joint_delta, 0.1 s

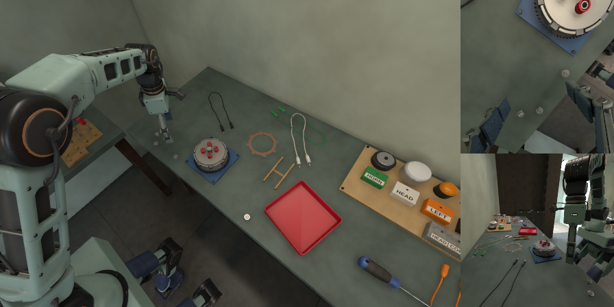R joints -14 34 21 84 -8 65 74, 496 280 111, -6 6 -100, -63 -78 0, 98. Torso joints 302. Base. Camera 316 -253 689, 35 41 -84, 66 -75 -9

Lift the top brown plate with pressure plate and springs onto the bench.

R591491517521520507434540 B500500500
